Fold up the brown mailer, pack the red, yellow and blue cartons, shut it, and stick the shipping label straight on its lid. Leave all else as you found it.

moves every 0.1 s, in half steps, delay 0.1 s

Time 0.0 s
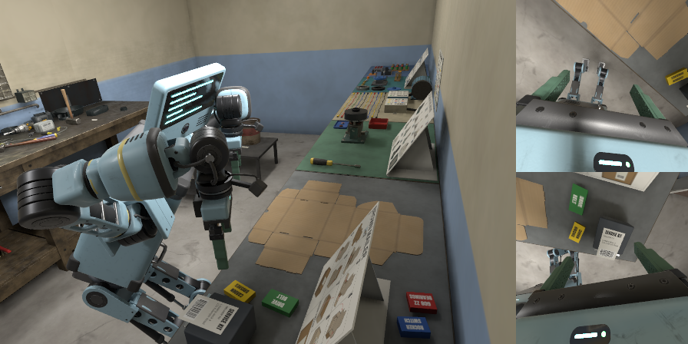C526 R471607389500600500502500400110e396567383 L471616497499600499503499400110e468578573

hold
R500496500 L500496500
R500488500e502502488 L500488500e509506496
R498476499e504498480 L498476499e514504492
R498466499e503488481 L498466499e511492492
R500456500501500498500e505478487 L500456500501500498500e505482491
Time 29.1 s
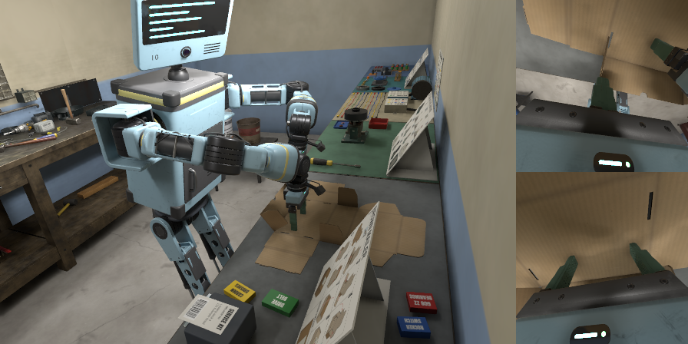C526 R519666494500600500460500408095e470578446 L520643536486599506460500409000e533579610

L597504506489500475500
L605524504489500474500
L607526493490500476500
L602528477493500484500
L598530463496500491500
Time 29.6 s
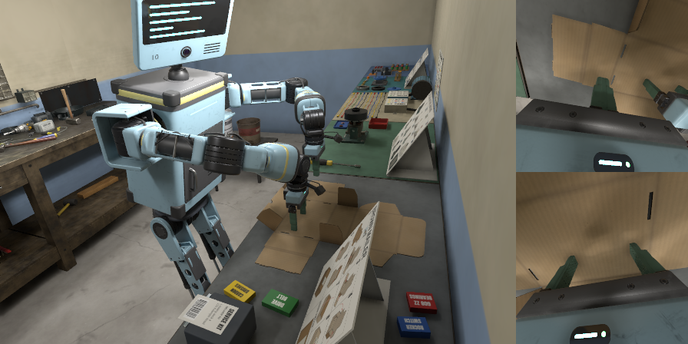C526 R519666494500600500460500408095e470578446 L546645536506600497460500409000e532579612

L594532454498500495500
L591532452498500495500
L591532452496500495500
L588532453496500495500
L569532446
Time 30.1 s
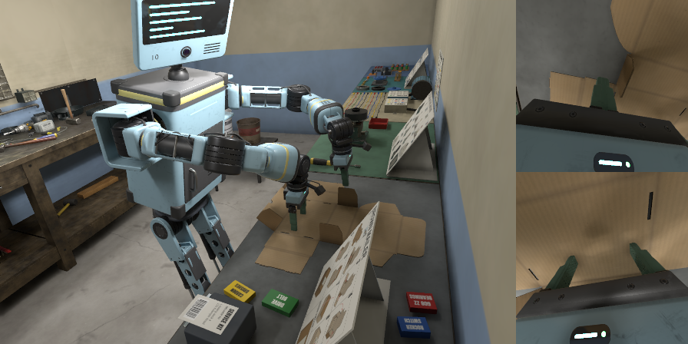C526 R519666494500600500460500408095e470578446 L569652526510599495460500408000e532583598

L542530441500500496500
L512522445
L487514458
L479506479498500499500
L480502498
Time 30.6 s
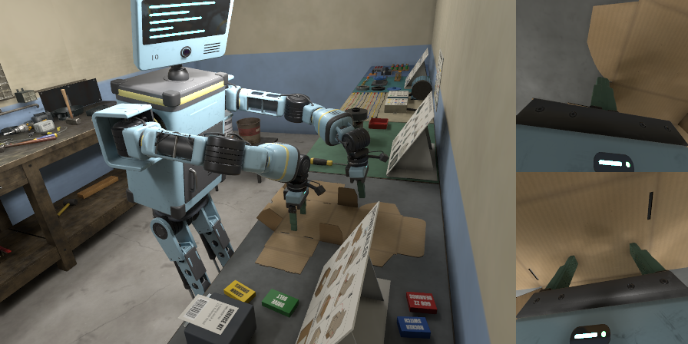C526 R519666494500600500460500408095e470578446 L576658512513599495460500408000e529588579

L484492507
L483486506
L476478507497502496500
L470472509497502489500
L463470514494500485500
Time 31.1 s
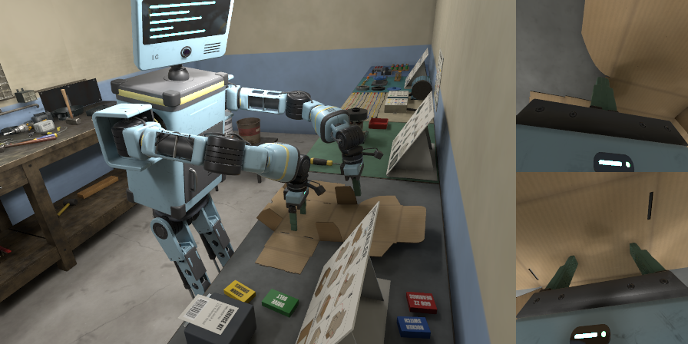C526 R519666494500600500460500408095e470578446 L573654513516598493460500408000e531585585

L457470515492500486500
L450476516492500486500e507476554
L447482517493500487500
L446490518497502494500
L450498520
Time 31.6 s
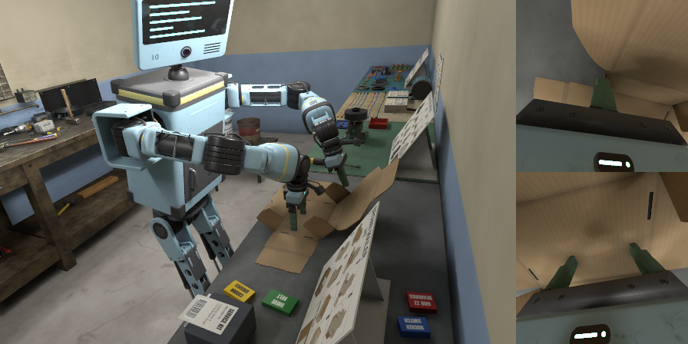C526 R519666494500600500460500408095e470578446 L562646517531594486460500408000e533579600

L453506519502500501500
L458512518
L463518516
L470522513
L482518508
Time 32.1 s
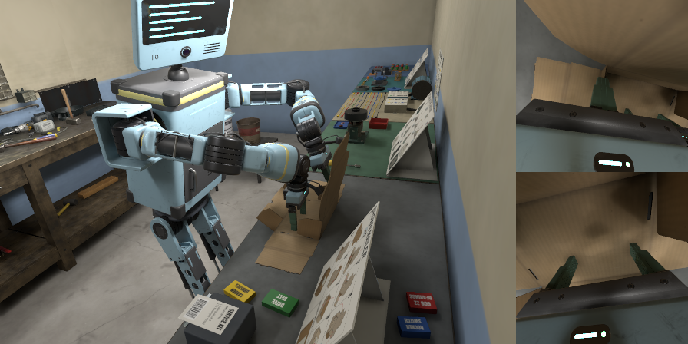C526 R519666494500600500460500408095e470578446 L550647522532594486460500408000e533580606

hold
hold
R499478497e498478495
R498438495
R498402492
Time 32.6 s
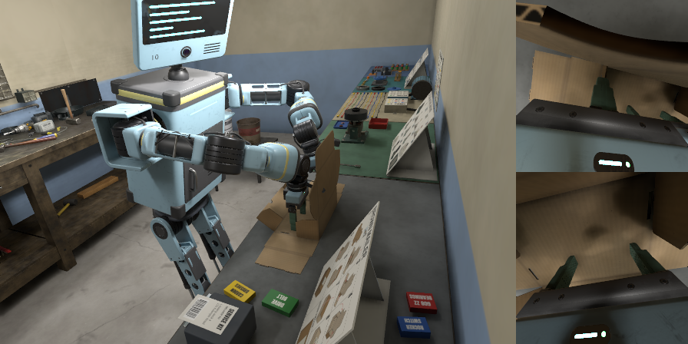C526 R519663494500600500460500408096e469574445 L549648523532594486460500408000e533580606

R490398492500504500500
R485420490500520500500
R480448487500538500500
R476472485499552502500
R476484485499560502497e484476484
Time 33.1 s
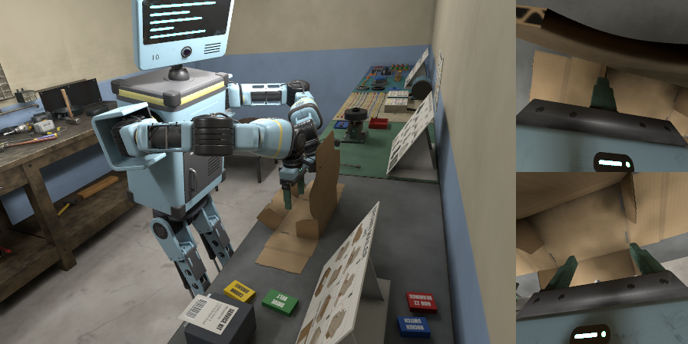C526 R516642492501600500447500415096e465563440 L549648523532594486460500408000e533580606

R476490485502564501500e482478483
R474492485502564501500
R472494484500564500500
R470496484500564500500
R471494482500564500500
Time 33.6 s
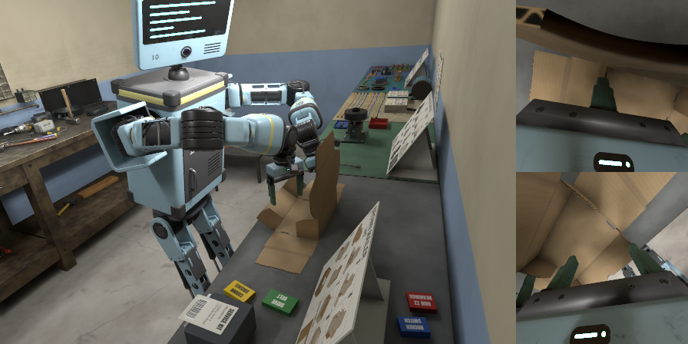C526 R509639488500600500409500459093e460558435 L549648523532594486460500408000e533580606

R473494483499564502500
R474496485499564502497e483482489
R476504486500564500500e485484490
R477522487500554500500
R477540487502542501500
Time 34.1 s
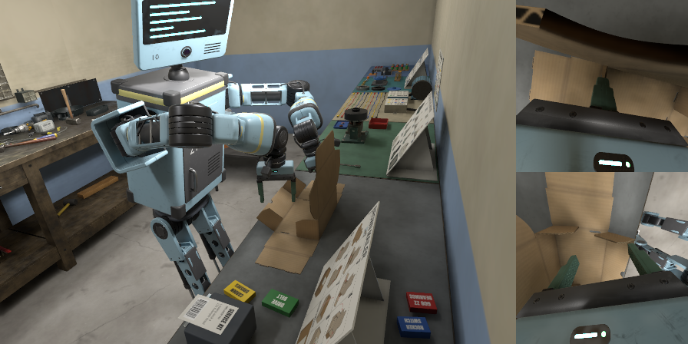C526 R501638483501600500403501523090e455554430 L549648523532594486460500408000e533580606

R485546490502528501500
R494546494500516500494
R510524494497506494500
R524500490494502490500
R540492481493500484500
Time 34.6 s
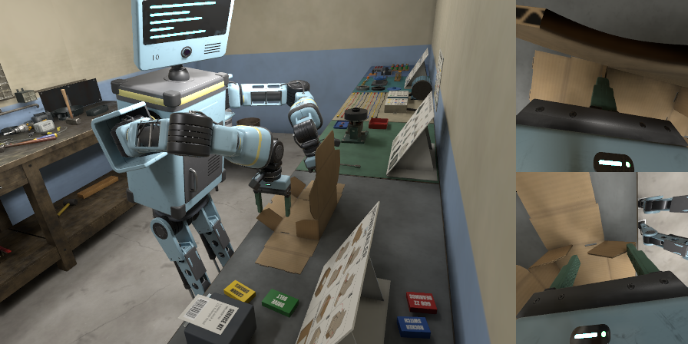C526 R499647481501600500409501540085e455558429 L549648523532594486460500408000e533580606

R548494479494500483500
R552500476493500484500e505494507
R549508477493500487500e509500509
R544516479497498494500e511510509
R535524483499498502497
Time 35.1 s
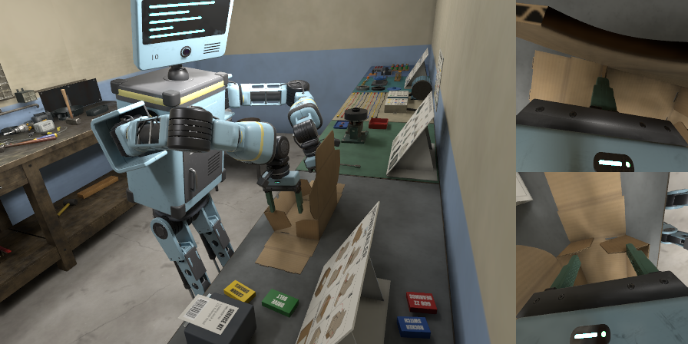C526 R511644476513599495410514541084e456556430 L549648523532594486460500408000e533580606

R523530488504500514500
R510534494508500523500
R503530499506500517500
R497524501503500506491 L498502503
L492478518
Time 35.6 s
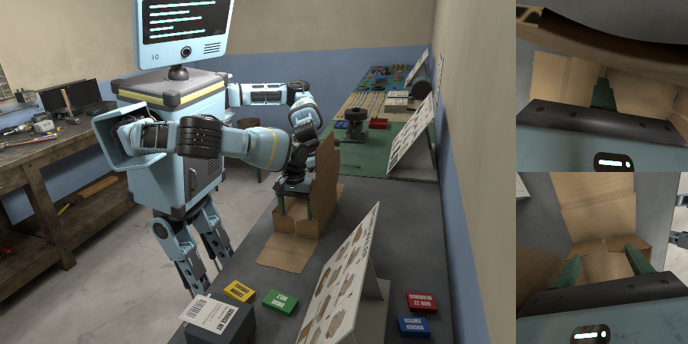C526 R516648474500600500409500541079e459562433 L549648523532594486460500408000e533580606

R489518503499498502486 L486456538
R489518503 L490454568
L493476595
R491518504 L501502606504500509500
L511518604509500517500
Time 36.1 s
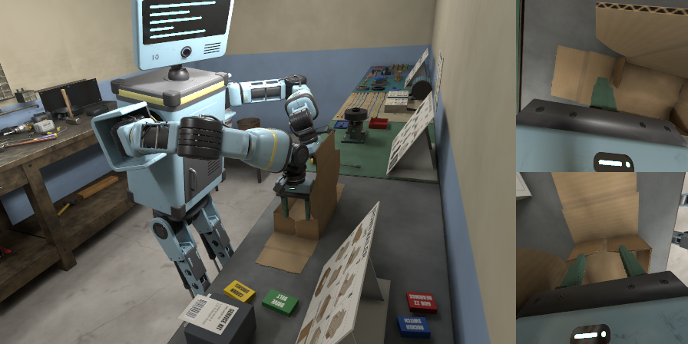C526 R516648473502600499409502541060e459562433 L546640540531594487460500409000e529576626

L523534599515500522500
L530546594518498529500e484504541
L531556588519498531500e490506522
L529560580518500529500
L519568556513500518500
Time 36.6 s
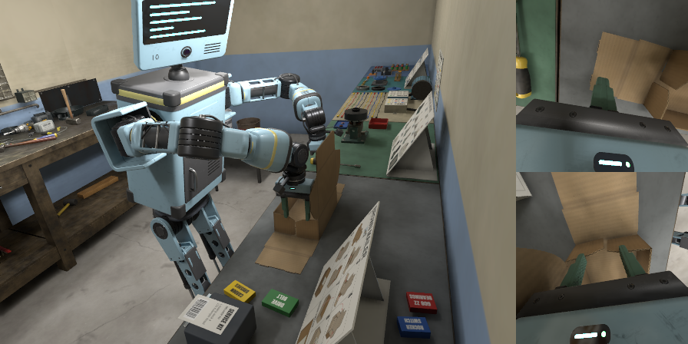C526 R516648473502600499409502541060e459562433 L552650563511599499460503408000e526577636

L511572526505500507500
L504562509
L502544501
L502524501
hold
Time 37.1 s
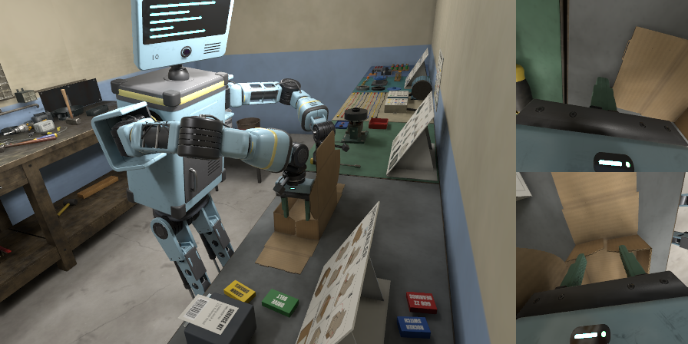C526 R516648473502600499409502541060e459562433 L555666572502600505459505409000e525583635

L500506500
hold
L501506498
L508504486
L516504472
L514504467
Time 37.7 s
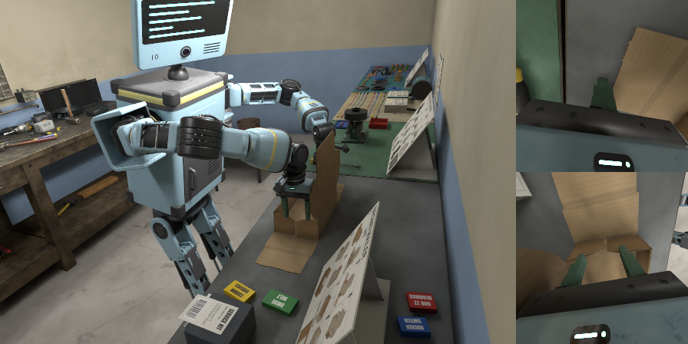C526 R516648473502600499409502541060e459562433 L556667570502600505459505409000e526584633

R491518504 L505502475
L501494487498502499500
L499484493500504500500
L499474493498504499500
L499470490
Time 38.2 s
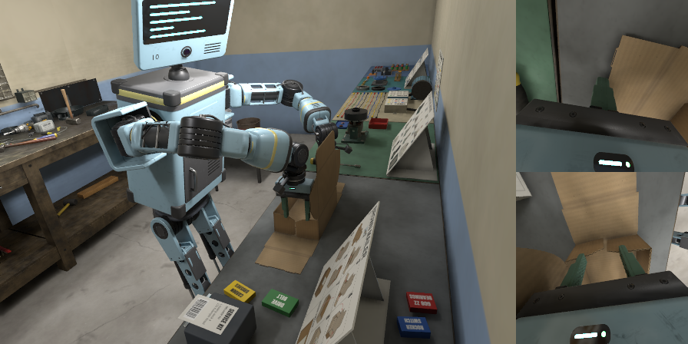C526 R516648473502600499409502541060e459562433 L556664567502600505457506410000e527583631

L494464485
L491458479
L488456473
R491518504503498504507 L485458464
R491516504 L482464458e510480478
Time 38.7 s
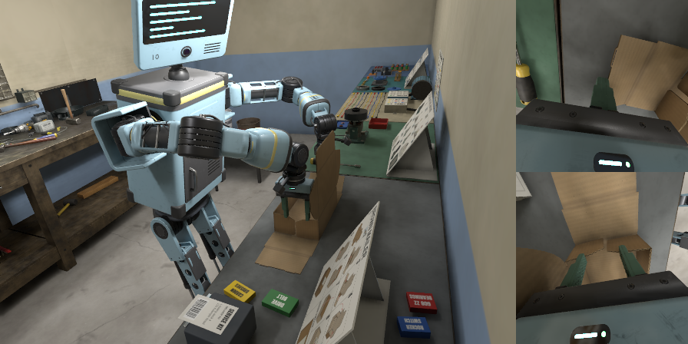C526 R516648473502600499409502541060e459562433 L555655563503600505457506410000e528580631

L481472460
R490518501 L494486483
L506500510
L517518535
L522536547
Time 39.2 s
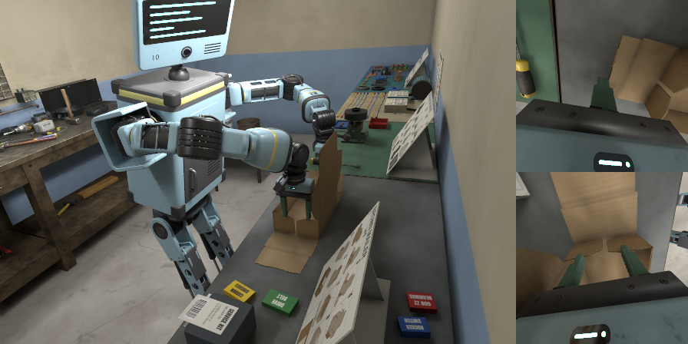C526 R516648474501600500409501541066e459562432 L554651562503600505457505410000e528577630

L520552543499500502500
L514558528496500503500
L505554512494500503500
L498542499494500503500
L495522488
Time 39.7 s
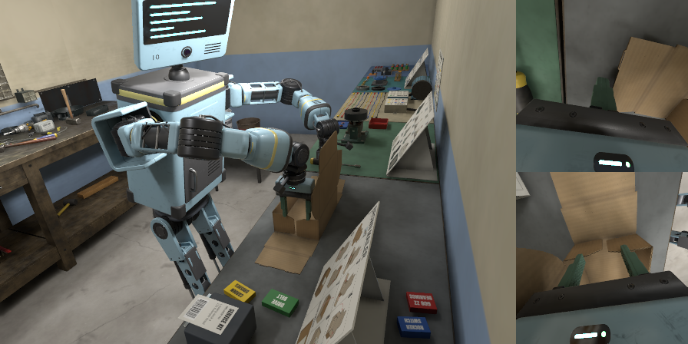C526 R516648474501600500409501541066e459562432 L557664568500600501457501410000e526582634

L493502484498500499500
L493480487
L496462491
L494442483
L486428472500500500514e505466491
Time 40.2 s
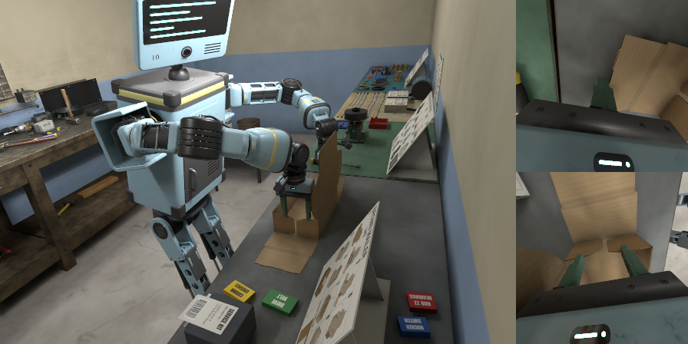C526 R516648474501600500409501541066e459562432 L556660565501600500457500410000e527582633

L482424463e509464484
L480424454499500502532e511466476
L476430448
L473434442500500500527
L472450439
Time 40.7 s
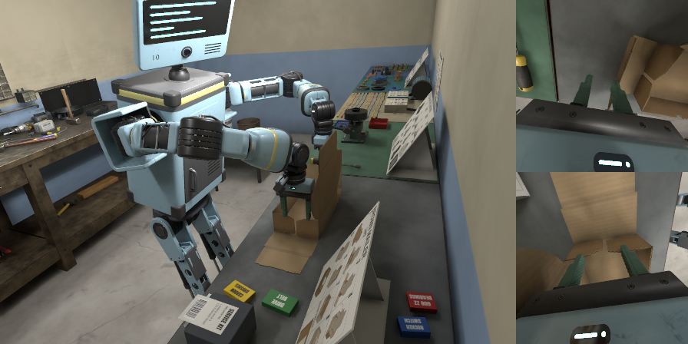C526 R516648474501600500409501541066e459562432 L550640554500600500457500410040e529574629

L470464435500500500527
L471480433
L472494432500500500523
L471508433
L472524439500500500507
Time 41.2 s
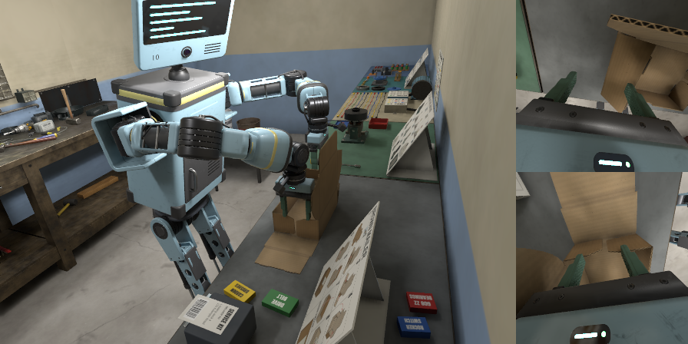C526 R516648474501600500409501541066e459562432 L542633537500600500457500410090e532570615

L476544448
L481560460
L490566476500500500497e500526470
L497562489499500497487
L507550495495500488500
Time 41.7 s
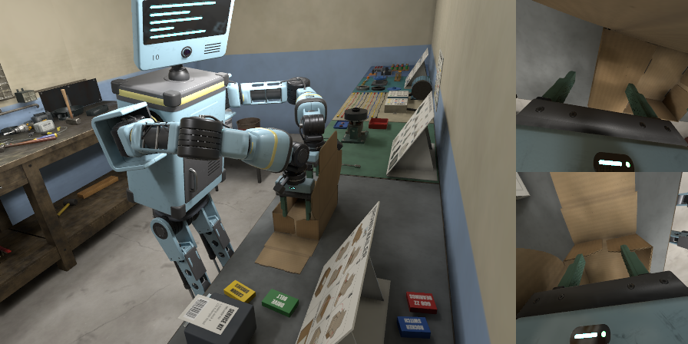C526 R516648474501600501409501541066e459562432 L537647526501600499457500410081e533577602

L516540495491500479481
L519534490489500475500
L521534491489498474479
L530544496489498474500
L538552498492498473478
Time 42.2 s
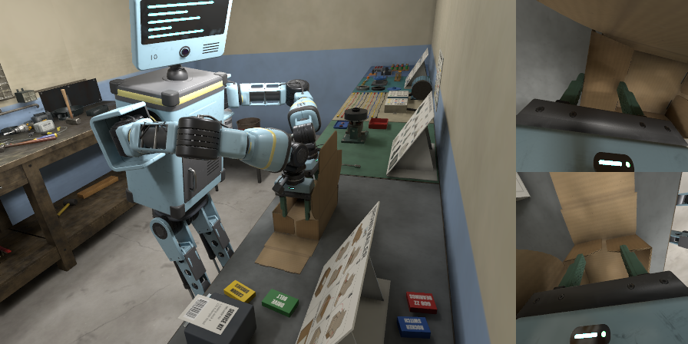C526 R516648474501600500409501541064e459562432 L538652523518598489456498410057e533579603

L543548501494496474500
L532522495490498476482
L521510503495498484500
L517504510499498493481
L515500510
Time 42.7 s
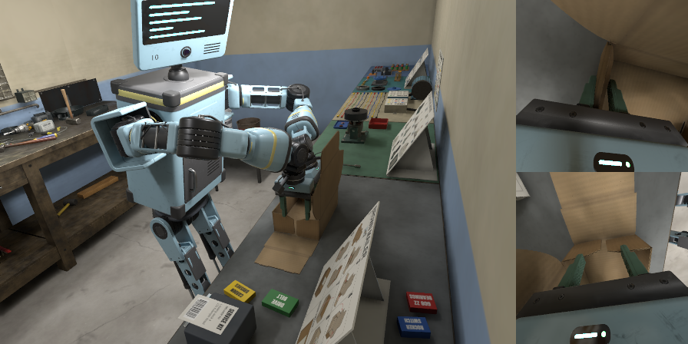C526 R516648474501600500409501541065e459562432 L545661523535592483457499410015e533584605

L511496509
hold
L510498506502498497494
L509498505501498498494
L509498505501498498495
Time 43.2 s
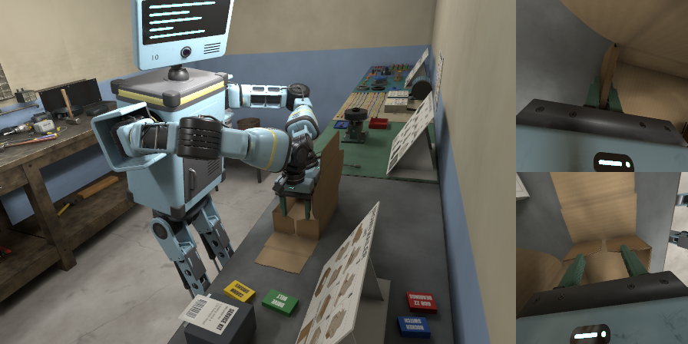C526 R515648474501600500409501541065e459562432 L546660524534592482456499410010e532584606

L509498505501498498495
L509498505501498498495
hold
hold
hold
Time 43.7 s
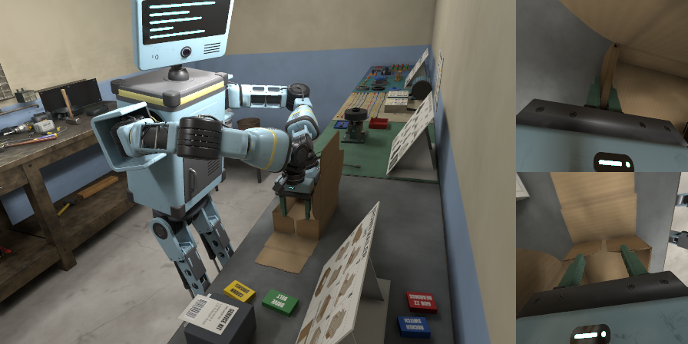C526 R515648474501600500409501541065e459562432 L546660524535592483456500410009e532584606

hold
hold
L506510501500498500507
L504524500
L503532499501496498500
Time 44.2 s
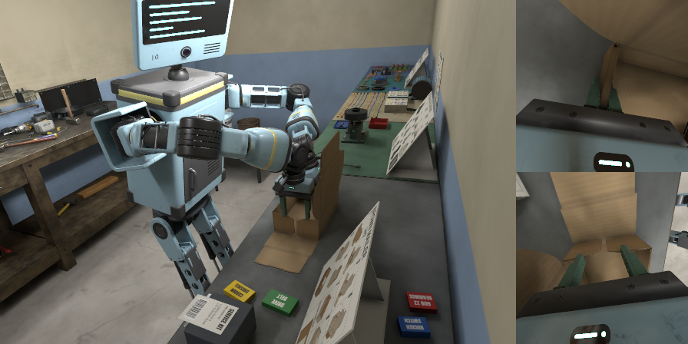C526 R516648474501600500409501541065e459562432 L546661524535592482456499410009e532585606

L502540501502498501507
L501544503
L502544501
L502540501
L503534499
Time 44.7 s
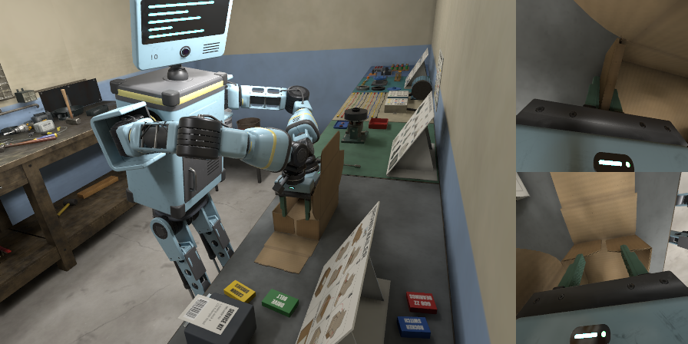C526 R516648474501600500409501541065e459562433 L546665524534593483457499410010e532586605

L503522499
L503510499
L503508499
hold
L504508497
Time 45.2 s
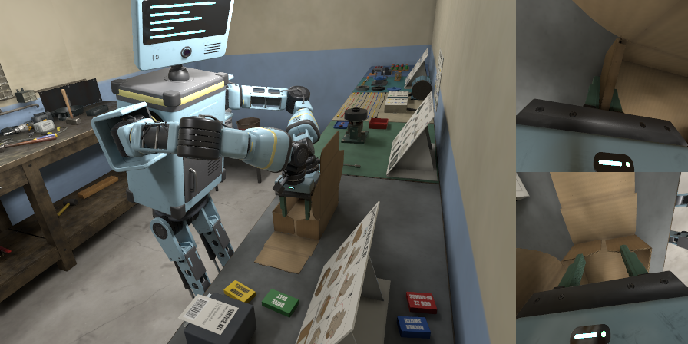C526 R516648474501600500409501541065e459562432 L546665524533593484457499410010e532586605

hold
L503508499498500495490
hold
R496514500
R488490493
R481466485499492502485
R473460474500470500500
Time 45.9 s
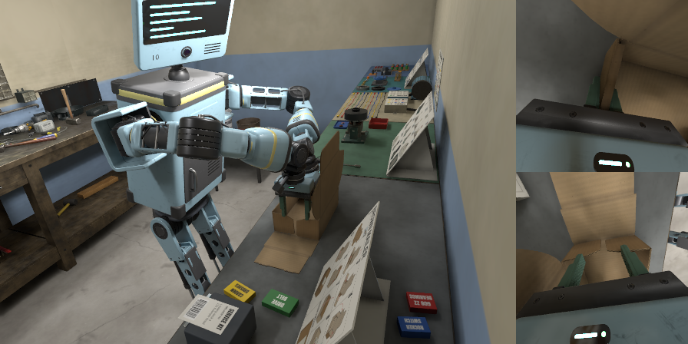C526 R514646473500600500408500540066e457560430 L546664524534593483457499410009e532586605

R464476466500450500476
R454492459500442500500
R451496452500442500484e447492459
R453500449501442503500
R460506448501442503493
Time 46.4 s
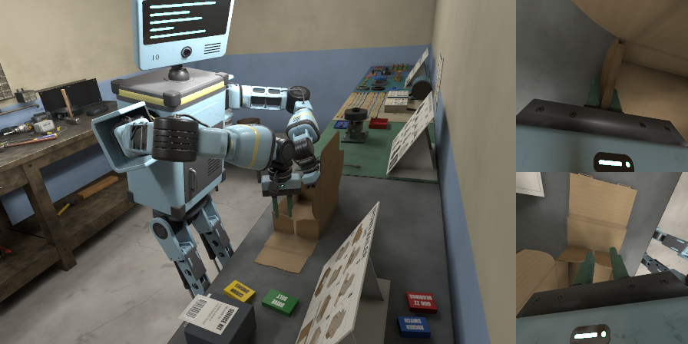C526 R504640464501600500400501500021e446557422 L546664524534593483457499410009e532586605

R470516447499442502500
R477524446498440503495
R485532444498440503500
R490534444498442503500e480516487
R491536442498442503500e483514490
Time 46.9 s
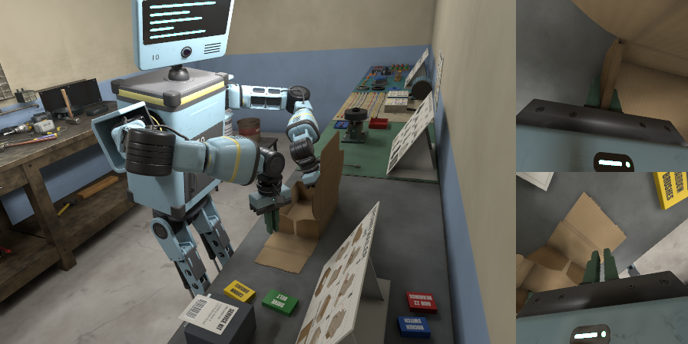C526 R496645448499600499418499443009e434562413 L546664524534593483457500410009e532586605

R493536443496442503491
R493542450496444503500
R494550458498450503500
R497558473499468502500
R499566486
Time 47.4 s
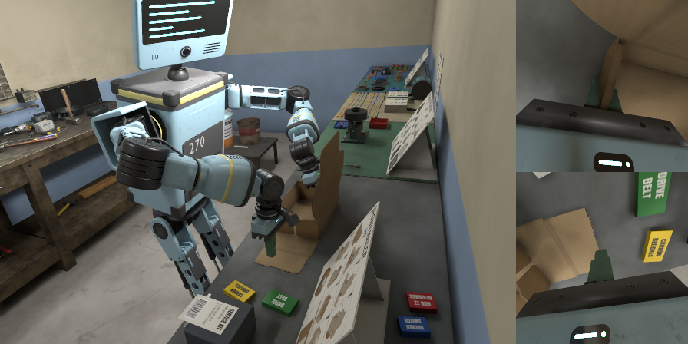C526 R493657435498600496455495411000e432568411 L546664524534593483457500410009e532586605

R500558496
R501542498
R502522501
hold
hold
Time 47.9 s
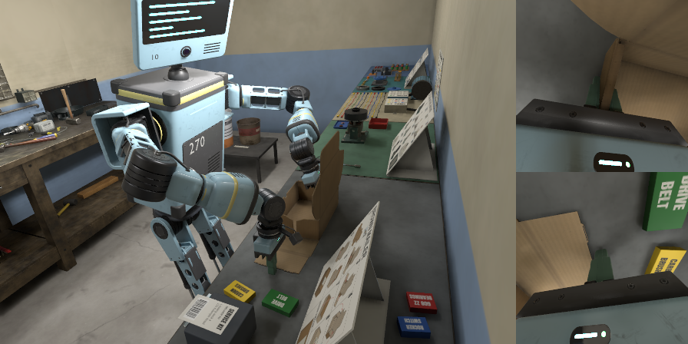C526 R493667433498600495457495410000e433572412 L546664524534593483457500410009e532586605

R501508510
R502506517e511496504
R504506523
R505504523
R504496518502502501500
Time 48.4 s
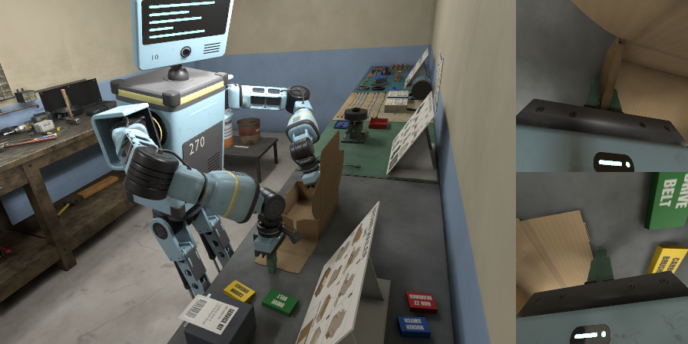C526 R493667435498600494457494410000e435571413 L546664524534593483457500410009e532586605

R503486511503504499500
R504476509
R506470510
R507464516
R511458522
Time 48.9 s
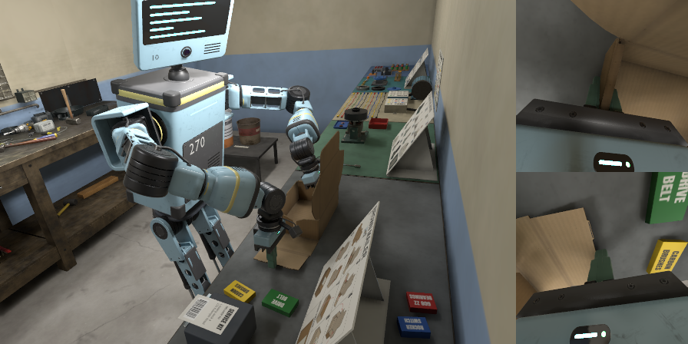C526 R494663437498600495456494411000e434570412 L546664524534593483456500410009e532586605

R514458528502500501500
R517460535
R521464541
R519472540
R508486518
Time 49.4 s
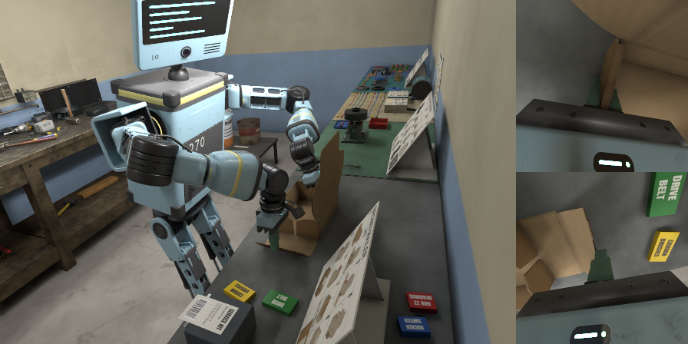C526 R497651444497600495455494411000e438564415 L546664524534593483456499410009e532586605

R493502487e488496493
R483520465e474504485
R479536456e470516484
R481552460503500499500e476526486
R487560470504500497500e485530490
